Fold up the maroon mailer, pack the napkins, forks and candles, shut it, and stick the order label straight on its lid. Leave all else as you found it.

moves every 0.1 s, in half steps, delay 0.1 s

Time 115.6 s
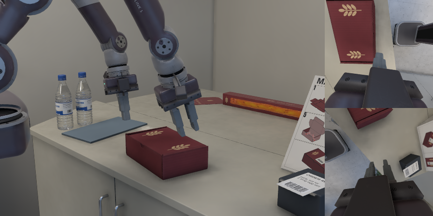C515 R518580491525595519591470527026e464468464 L474589556514598483406508467000e424479549

hold
hold
hold
hold
hold
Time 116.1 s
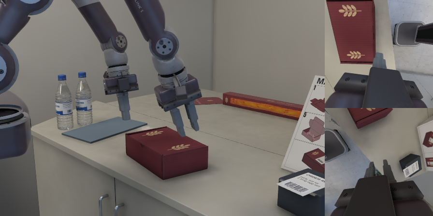C515 R517579491526595519591470527026e464468464 L473589555514597483406508467000e424479549

hold
hold
R501498494498500498500
R526506483498502491500
R565516460494502480500
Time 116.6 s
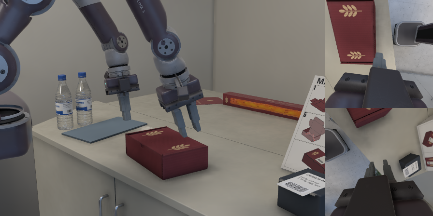C515 R519580489528594518591468527026e465469464 L473588555514597483406508467000e424479549

R606526437490502468500
R636530420490500455500
R647530412494496446500
R641528415503488442500
R619524429513482443500
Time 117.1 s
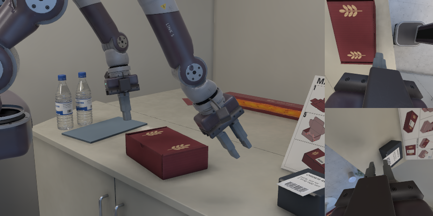C515 R553588470561578515571438533026e481483455 L473589556514597483406508467000e424479549

R588522446520478449500
R552522463526474458500
R521522477528472469500
R498518487529474477500
R487512491523480484500
